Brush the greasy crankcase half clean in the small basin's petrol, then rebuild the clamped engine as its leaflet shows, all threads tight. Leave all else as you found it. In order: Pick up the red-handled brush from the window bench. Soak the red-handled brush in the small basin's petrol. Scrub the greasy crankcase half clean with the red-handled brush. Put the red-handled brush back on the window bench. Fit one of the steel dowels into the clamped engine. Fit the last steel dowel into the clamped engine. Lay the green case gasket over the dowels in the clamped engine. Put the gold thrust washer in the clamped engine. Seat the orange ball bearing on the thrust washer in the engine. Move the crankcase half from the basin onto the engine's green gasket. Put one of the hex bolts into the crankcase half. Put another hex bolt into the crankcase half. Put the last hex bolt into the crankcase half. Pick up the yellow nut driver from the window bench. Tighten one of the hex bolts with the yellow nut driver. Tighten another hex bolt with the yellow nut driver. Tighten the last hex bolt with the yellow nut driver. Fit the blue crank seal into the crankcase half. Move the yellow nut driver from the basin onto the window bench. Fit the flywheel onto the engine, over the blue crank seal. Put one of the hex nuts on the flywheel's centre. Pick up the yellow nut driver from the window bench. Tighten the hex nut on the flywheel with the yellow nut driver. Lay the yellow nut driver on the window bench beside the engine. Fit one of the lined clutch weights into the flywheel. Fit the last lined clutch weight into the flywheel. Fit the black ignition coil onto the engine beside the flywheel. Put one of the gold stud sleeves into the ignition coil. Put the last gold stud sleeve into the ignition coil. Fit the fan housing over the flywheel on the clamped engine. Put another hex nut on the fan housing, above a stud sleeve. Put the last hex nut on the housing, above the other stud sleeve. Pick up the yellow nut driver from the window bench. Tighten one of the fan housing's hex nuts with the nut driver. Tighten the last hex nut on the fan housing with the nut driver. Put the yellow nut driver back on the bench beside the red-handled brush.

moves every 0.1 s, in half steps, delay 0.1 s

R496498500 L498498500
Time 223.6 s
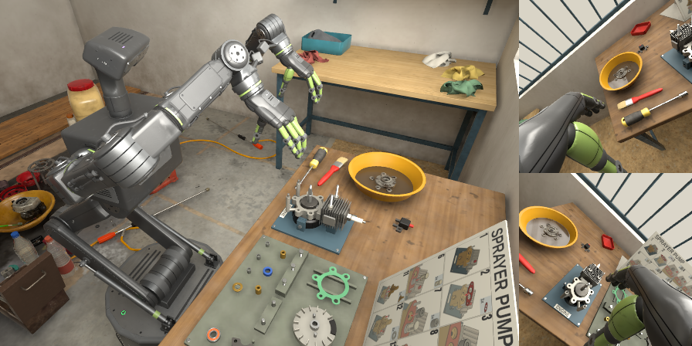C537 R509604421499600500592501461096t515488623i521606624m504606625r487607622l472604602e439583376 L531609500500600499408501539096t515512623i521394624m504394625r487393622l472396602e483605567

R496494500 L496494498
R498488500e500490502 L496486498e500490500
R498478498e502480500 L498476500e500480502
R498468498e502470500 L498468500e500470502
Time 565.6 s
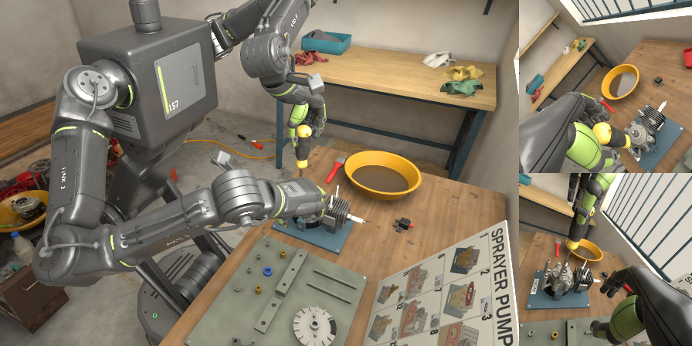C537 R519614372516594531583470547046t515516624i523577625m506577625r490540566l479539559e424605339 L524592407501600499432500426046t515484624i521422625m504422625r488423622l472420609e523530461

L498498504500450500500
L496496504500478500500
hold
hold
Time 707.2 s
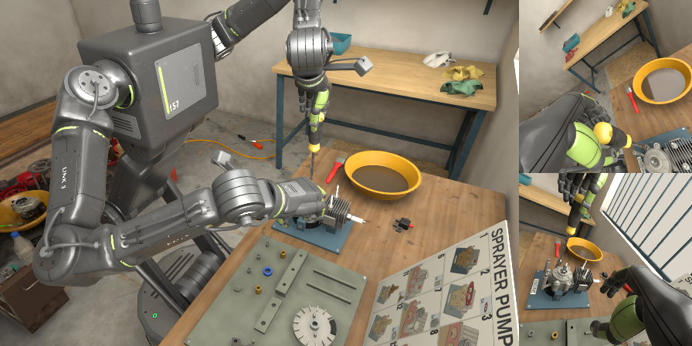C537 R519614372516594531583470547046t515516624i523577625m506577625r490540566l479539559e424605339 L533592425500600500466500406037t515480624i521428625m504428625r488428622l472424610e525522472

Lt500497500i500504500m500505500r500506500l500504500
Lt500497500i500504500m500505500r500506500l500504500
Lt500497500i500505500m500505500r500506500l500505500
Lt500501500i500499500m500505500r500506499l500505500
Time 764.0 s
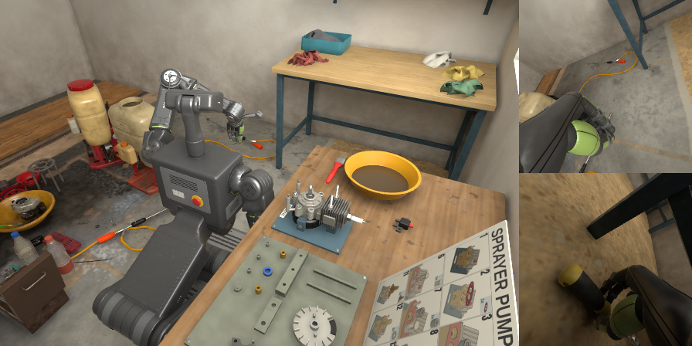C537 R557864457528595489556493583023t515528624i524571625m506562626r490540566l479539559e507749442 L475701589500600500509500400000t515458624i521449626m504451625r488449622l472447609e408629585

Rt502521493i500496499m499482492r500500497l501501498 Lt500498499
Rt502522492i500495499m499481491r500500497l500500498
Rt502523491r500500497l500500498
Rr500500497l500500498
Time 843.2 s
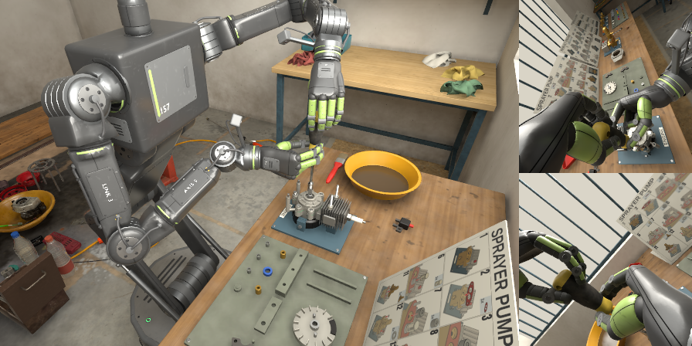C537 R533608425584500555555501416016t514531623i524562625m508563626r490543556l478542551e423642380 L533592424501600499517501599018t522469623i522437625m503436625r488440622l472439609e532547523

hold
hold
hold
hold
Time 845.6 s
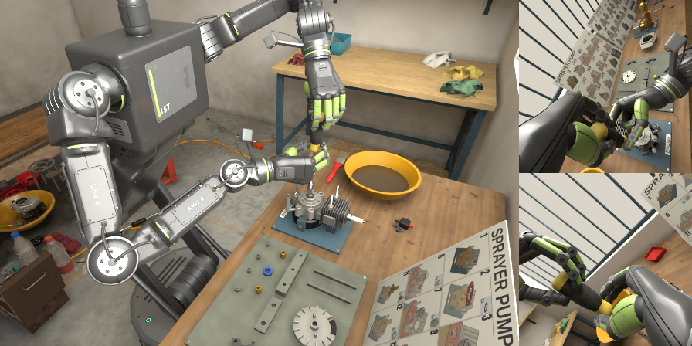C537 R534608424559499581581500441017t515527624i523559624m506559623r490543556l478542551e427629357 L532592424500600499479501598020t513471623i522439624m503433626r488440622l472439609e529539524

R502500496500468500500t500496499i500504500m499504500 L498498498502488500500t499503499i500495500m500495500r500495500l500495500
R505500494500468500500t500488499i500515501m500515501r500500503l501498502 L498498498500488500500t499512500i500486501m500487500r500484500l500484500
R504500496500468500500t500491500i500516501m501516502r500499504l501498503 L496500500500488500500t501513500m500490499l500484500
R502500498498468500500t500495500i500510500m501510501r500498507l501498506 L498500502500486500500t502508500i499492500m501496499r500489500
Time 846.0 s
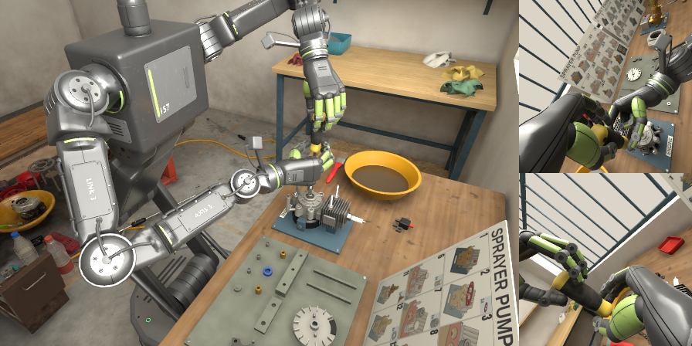C537 R534608424538498592592499462031t515521624i523567625m505567624r490543557l478541551e431618347 L532592423501600499471501596034t513477623i522432625m503426626r488433622l472431610e529537523

R502498496498468500500t501500500 L498498502500486500500t502501501i499497500r500496500e494486495
R504498496500468500500i501499500m500499500r500500503l500499503 L498498502500486500500m500502500
R504498498500468500500t500501500r500500502l500500502 L498498502500486500500
R504496500498468500500r500500502l500500502e542456500 L498498500500486500500
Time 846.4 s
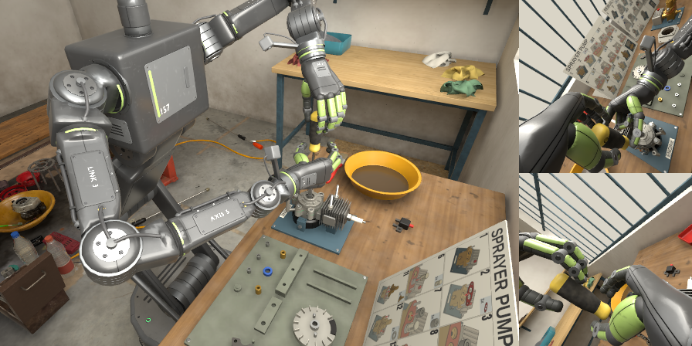C537 R535608424514498599599499486045t515516624i523576625m506577625r490541563l479539557e439604340 L532592423501600499461501592047t515485624i522423625m504422625r488422622l472420609e528535523

R504498502498468500500 L498498500500488500500
R504498502500468500500r500500501 L496498502500488500500
R502498502500468500500 L496500502500486500500
R502496502500470500500 L498498502500488500500
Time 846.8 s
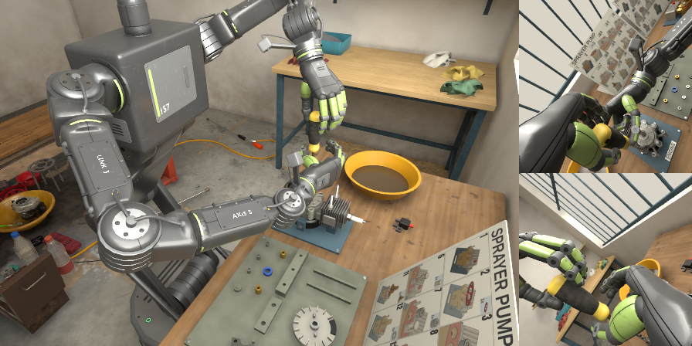C537 R535608424490499599599499510044t515517624i524576625m506576625r490541565l479539559e448596342 L532592423501600499452501588046t515484625i521423625m504423625r488422622l472420609e527533522

R500498502500480500500 L498496500500492500500
hold
R498498500
hold
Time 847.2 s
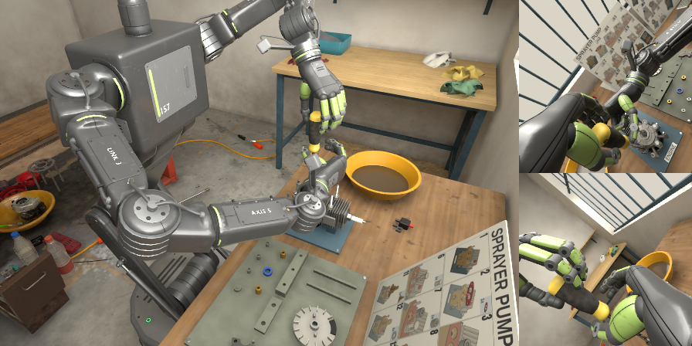C537 R535608424475499597597499525044t515517624i524576625m506576625r490541565l479539559e455594345 L532592423500600499446501584046t515484625i521423625m504423625r488422622l472420609e527532521

hold
hold
L500500502
hold
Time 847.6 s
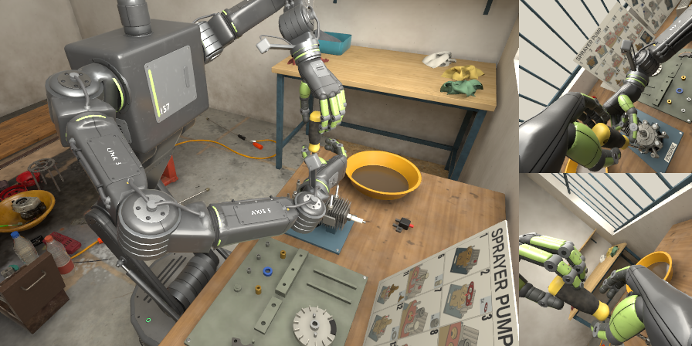C537 R535608424475499597597499525044t515517624i524576625m506576625r490541565l479539559e455594345 L532592423500600499446501584046t515484625i521423625m504423625r488422622l472420609e527532521

hold
hold
R492498501 L498500504
R490496501 L497500506502500500500
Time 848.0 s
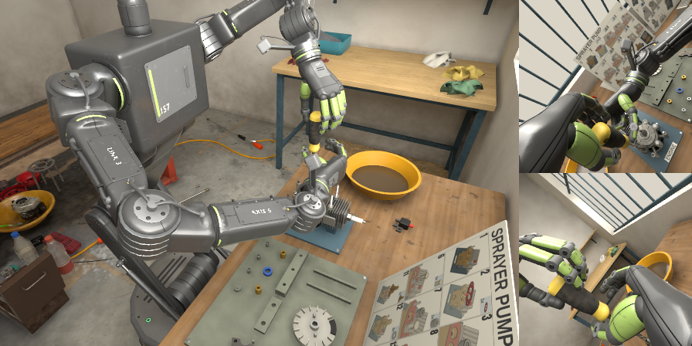C537 R535608424475499597597499525044t515517624i524576625m506576625r490541565l479539559e455594345 L532592423500600499446501584046t515484625i521423625m504423625r488422622l472420609e527532521

R490496501
R490496501
hold
R496498502
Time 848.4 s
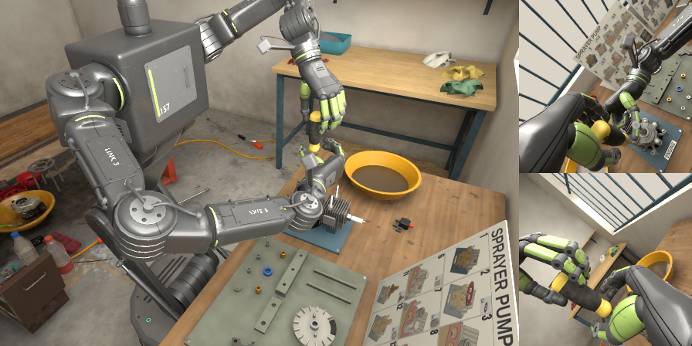C537 R533607424475499597597499525044t515517624i524576625m506576625r490541565l479539559e453593344 L532592424500600500446500584046t515484625i521423625m504423625r488422622l472420609e527532521

hold
hold
Rt500505500i500496500m500496500 Lt500494500i500505500m500505500r500505500l500504500
hold
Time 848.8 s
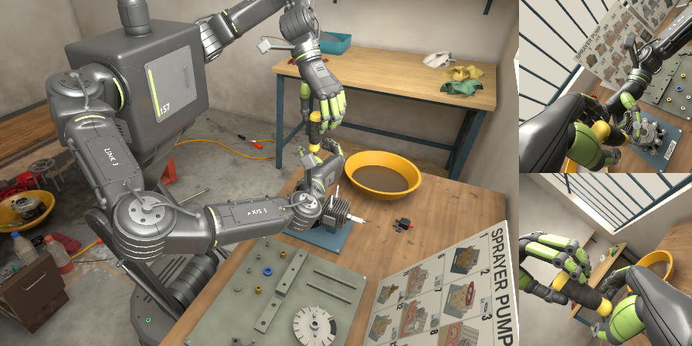C537 R533607424475499597597499525044t515517624i524576625m506576625r490541565l479539559e453594343 L532592424500600500446500584046t515484625i521423625m504423625r488422622l472420609e527532521

Ri500496500m500496500 Lt500495500i500505500m500505500r500505500l500504500
Rt500504500i500496500m500496500 Lt500495500i500505500m500505500r500505500l500504500
Ri500496500m500496500 Lt500495500i500505500m500505500r500505500l500505500
Rt500503500i500496500m500496500 Lt500495500i500505500m500505500r500505500l500505500
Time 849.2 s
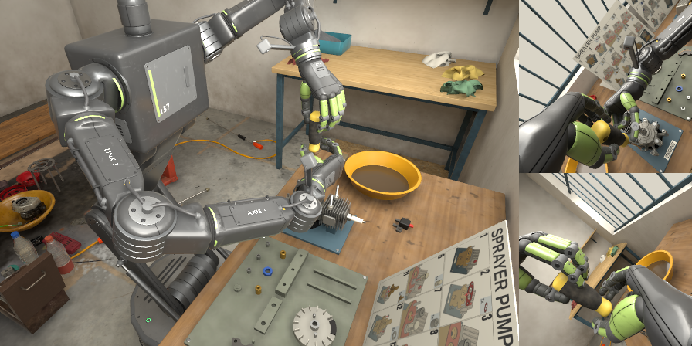C537 R533607424475499597597499525034t515522624i524571625m506571625r490541565l479539559e453594343 L532592424500600500446500584033t515478625i521430625m504429625r488429622l472425609e527532521

Rt500503500i500496500m500496500 Lt500495500i500505500m500505500r500505500l501505500
Rt500503500i500496500m500496500 Lt500499500i500501500m500505500r500505500l501506500
Rt500504500i500496500m500496500 Lt500491498i499504499m500501500r500505500l500507500
Rt500504500i499500500m500501500 Lt502474491i499512496m500504498
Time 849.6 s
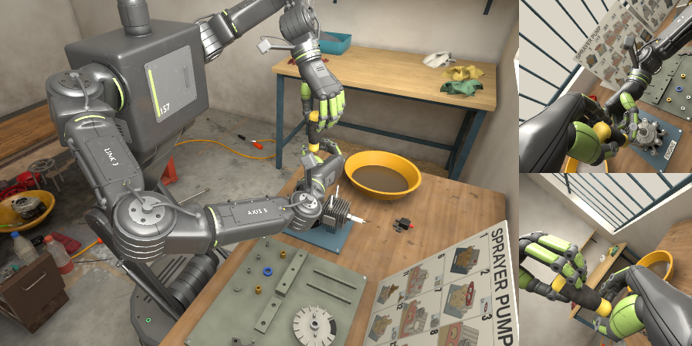C537 R533607424475499597597499525025t515526624i524566625m506566625r490541565l479539559e453594344 L532592424500600500446500584026t515475625i522434626m504435626r488435622l473432609e527532521

Rt500506499i499497499m500497499 Lt504461483i499520493m501509496
Rt502521493i498489496m500488495r500500498l500501498 Lt505459480i499523491m501512495
Rt504534485i497481493m499481491r500500497l501500497 Li499524491m501514495r500502500l500501500
Rt505538482i497479492m499479490l501501497 Li498525490
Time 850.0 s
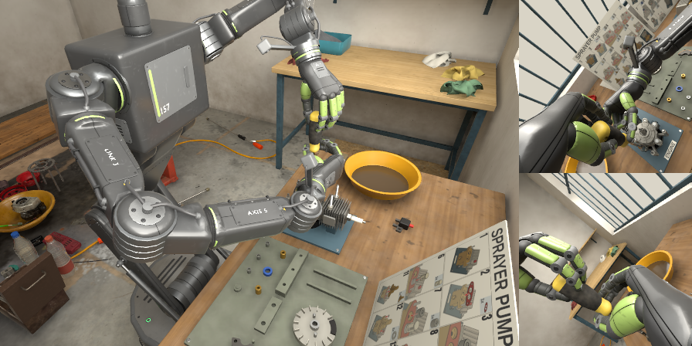C537 R533607424475499597597499525021t515529624i524565625m506566625r490541565l478539559e453593344 L532593424500600500446500584022t516470624i522434625m504433625r488439622l472437609e527532521

Ri497478492m499479490r500500497l501501498 Lm501514494
Rr500500497l500500498
Rt504537482l500500498
Rr500500497l500500498
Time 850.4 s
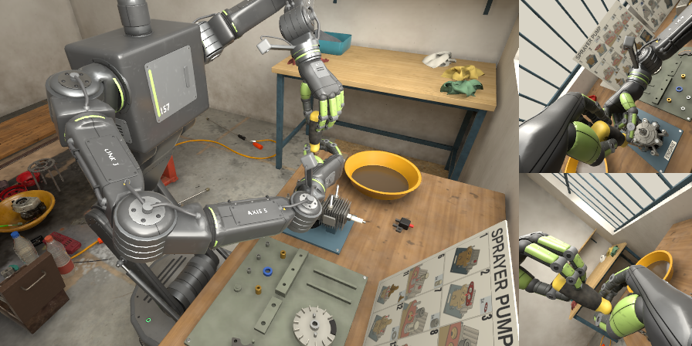C537 R533607424475499597597499525020t516530624i523564625m508565625r490541561l479540555e453594344 L532592424500600499446501584022t516470624i521434625m504433625r488440622l472438609e527532521

hold
R496498502498508500500r499501497l500501498 L498498500500506500500
R494498501498520500500 L498498500500518500500
R490498501500530500500 L496498502500530500500
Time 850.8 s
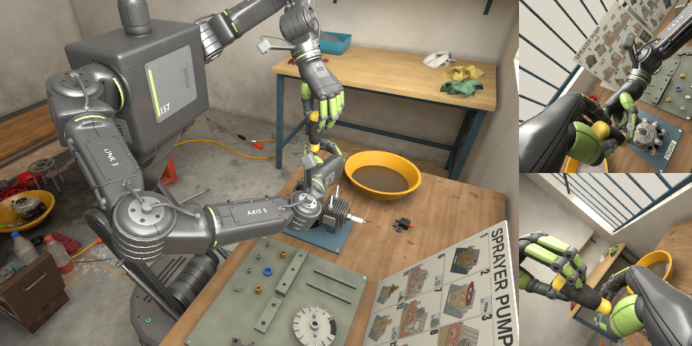C537 R533607424477499597597499523020t516530624i523564625m508565625r490541558l479540553e452593343 L532592424500600499448501585022t515470624i521434625m504433625r488440622l472438609e527533521

R490498501500536500500r500501499l500501499 L496498502500536500500
R490498501500536498500 L498496502500536500500
R492498501500534498500 L498496500498534500500
R494498501500526500500 L498496500498524500500e502508502
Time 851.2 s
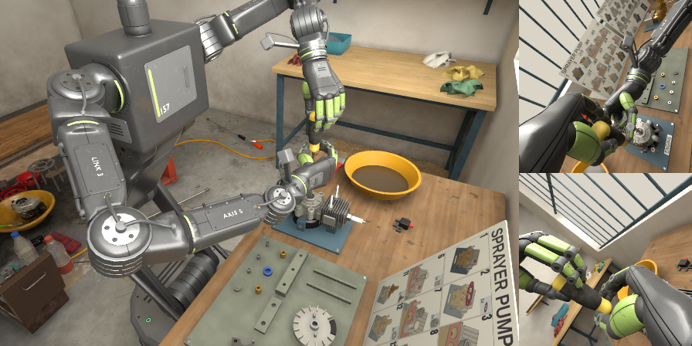C537 R533607424501499600600499499020t516530624i523565625m508566625r490542556l478542551e443599339 L532593424500600500471500596021t517470624i520434625m504434625r488440622l472438609e529538524

Rm497477489r500501499 L498496500500512500500t502461481
hold
hold
Lt499461481
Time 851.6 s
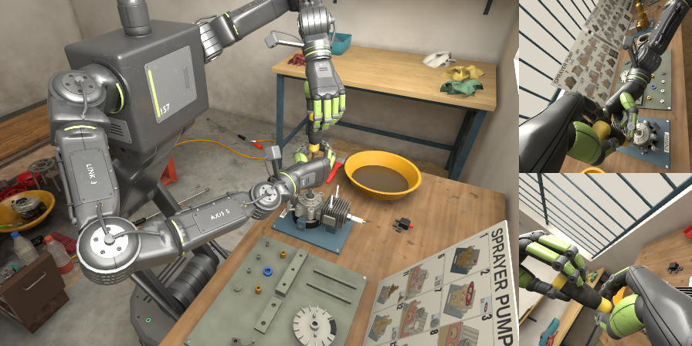C537 R532607424512499599599499488020t516531623i523565626m509566626r490543556l478542551e439603339 L532593424500600500482500598021t519470624i520434625m504435625r488440622l472438609e529539525

R500498502500508500500 L496496502500504500500
R498496502500516500500t503535483m496476487 L496496502500512500500
R496496502500522498500 L496496500500520500500
R496500504500526500500 L496496500500524500500
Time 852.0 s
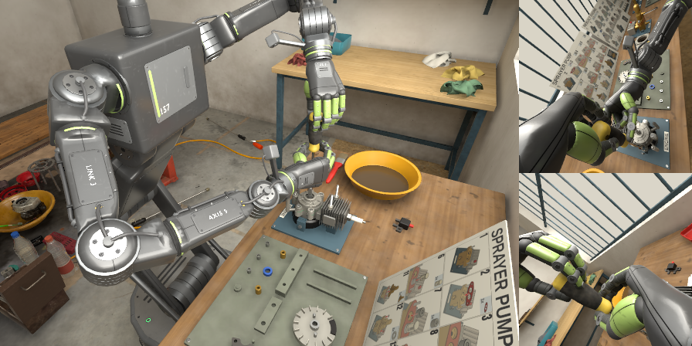C537 R532607424516499599599499484020t515531623i523566626m505566626r490543556l478542551e437604340 L532593424500600500486500599021t519470624i520434625m504435625r488440622l472438609e529539525

R496498504500528500500i498475490m507481491 L496496502500526500500t497462481
R498496502500526498500 L496496502500524500500
R500494502500518498500t501533485i495474489 L496496502498518500500t494462481
hold
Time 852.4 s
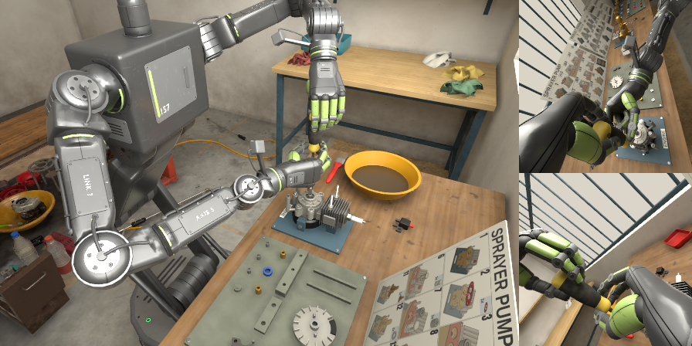C537 R532609424533500595595500467018t519532623i528566626m504563625r490543556l478542551e431614344 L533593424500600500502500600020t522469624i519433626m504436625r488440622l472438609e531543524

R500488500 Lt491463482i501527489m501511495
hold
Lt489463481
R500490504502506498500t499536483i496477490 L496496500500506500500
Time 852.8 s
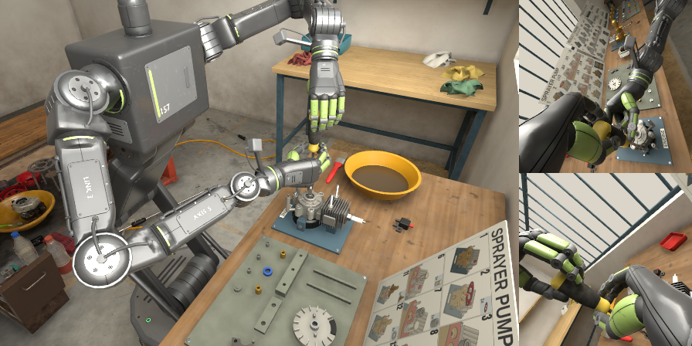C537 R532608424536500593593500464018t518531623i524565626m506563625r490543556l478542551e430616345 L533593425500600499505501600020t523469624i519433626m503436625r488440622l472438609e531544525

R498490504500512498500 L496496500500514500500
R496490504500516496500 L494496501500520500500t488463481
R495490506500520496500 L496496502500522500500
R497490506500522498500 L496496502500524500500
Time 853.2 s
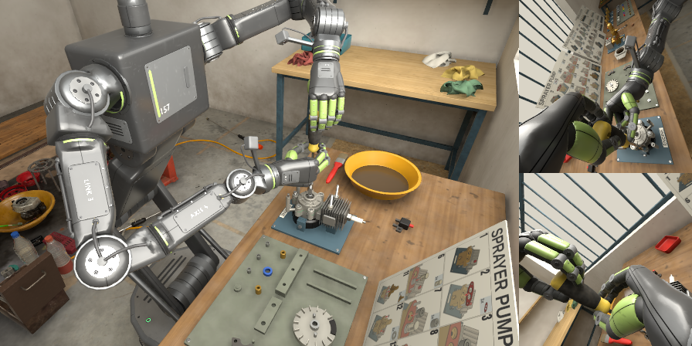C537 R532608424543499590590500457018t517531623i523564625m506563625r490543556l478542551e428620348 L533593425500600499512501599019t523469624i519433626m503437625r488440622l472438609e531545524

R497492506500520498500t499535484m499480490 L494496499500524500500
R498492504500514498500 L494496499500518500500
hold
hold
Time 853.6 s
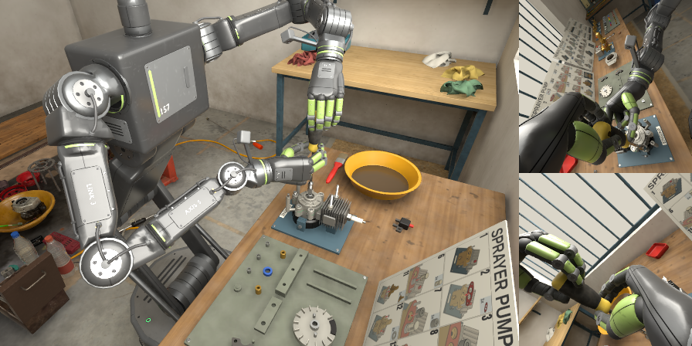C537 R532608424554500584584500446017t516532623i523564625m506564625r490543556l478542551e425627354 L533593425500600499524501597019t524469623i519434625m503437624r488440622l472438609e533547523

R502494502500492496500 L496496500502496500500
R504494502500482496500 L496496500502486500500e496484502
R504494502500476498500 L496496500500478500500
R504494502500474498500 L496496500500474500500i500525491m503512495
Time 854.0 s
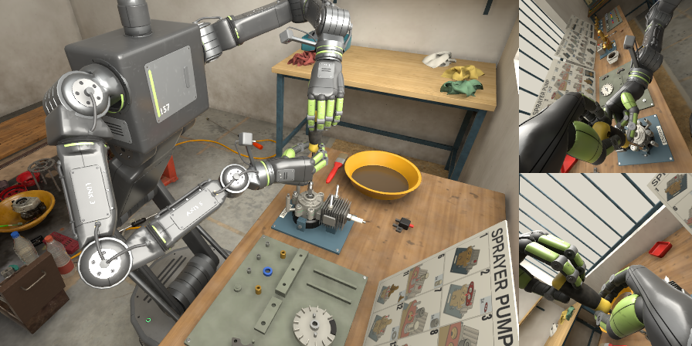C537 R532608424549499587587500451018t516532623i523564625m506564625r490543556l478542551e426624351 L533593425501600500519500598018t523468623i521435625m502436625r488440622l472438609e532546523

R504494502500474498500 L496496500500476500500
R502494504500478498500 L496496500500480500500i498521492m502514494
R500494504500486498500t500537483i498480492m499481491 Li495515494m502515493
L498496500500498502500
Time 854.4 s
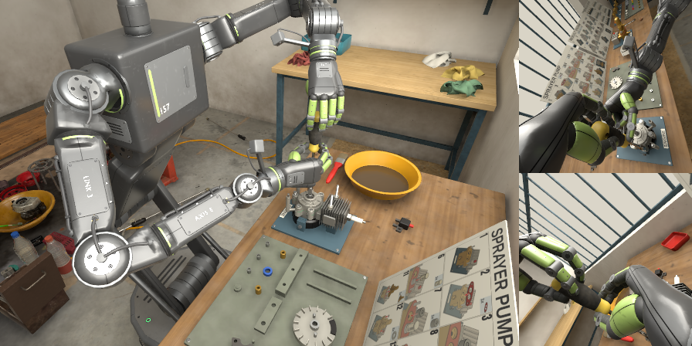C537 R533608423533499594594500467018t516529624i522563625m506563624r490543556l478542551e431614344 L532593425501600499500501600017t519469623i526439625m503434625r488440622l472438609e530543525

hold
Lt492464482i497518493m502517493
Rt499529488i499485495m500486494 Lt497473489i498514495m501513495
Rt499510497i500495498m500495498 Lt497490497i499505499m501505499
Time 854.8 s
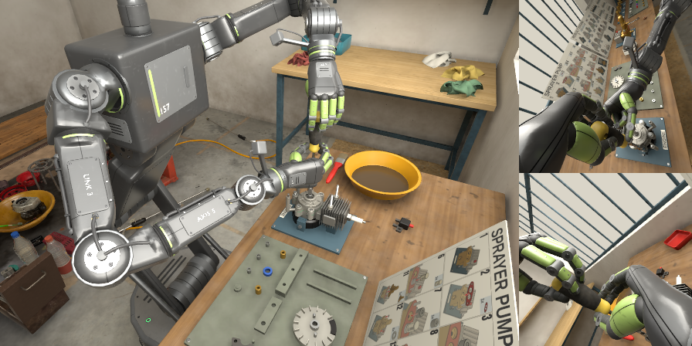C537 R533608423531499595595500469019t515529624i522563625m505563624r490543556l478542551e432613343 L532593425500600499499501600018t517468623i523438625m503433625r488440622l472438609e530542525

Rt500499500i500501500m500501500 Lt500501500i500499500m501499500r500499500l500499500
Rt500497500i499503500m500503500 Lt500503500i500497500m501496500r500496500l500496500
Rt500495500i499504500m500504500 Lt499504499i500494500m500494500r500494500l500494500
Rt499487500i500512500m501512500r500498504l501498502 Lt497514500i499486500m500486500r500485500l500487500
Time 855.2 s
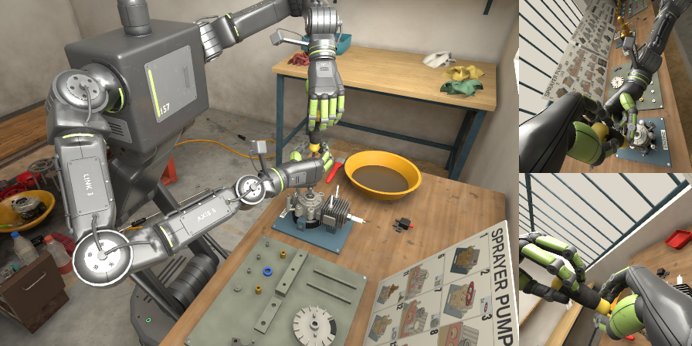C537 R533607424531499595595500469023t516528624i523566625m505565625r490543556l478542551e432613343 L532592424500600499499501600023t519472624i523437625m503431625r488439622l472436609e530542525

R498498502t499490500i501514500m502513500r500499504l500499503 Lt496515500m501492500r500486500l500487500
Rt500495500i501507500m501508500r500498507l500498505 Lt497509500i498493500m501497500r500490500l500490500
Ri501500500m501501500l500499504 Lt499501500m501502500
Rr500500504l500500502
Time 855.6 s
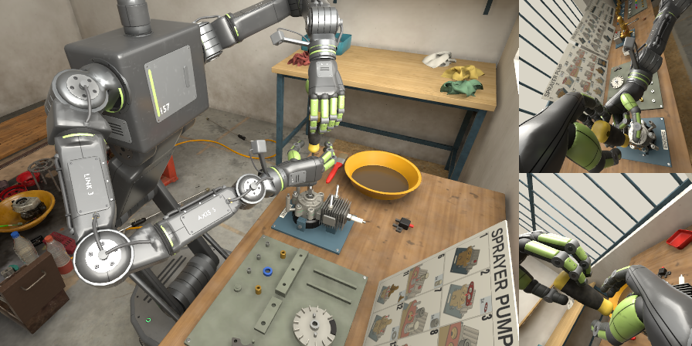C537 R533607424530498595595499470047t515517624i523579625m506578625r490541560l478540554e432613343 L532592424500600499499501600049t515486624i522423625m504421625r488423622l472422610e530543525

Rr500500502l501500502
Rr500500502
R496498496l500500502 L498498500500498498500
R492498481r500500501l500500502 L498498500500484498500
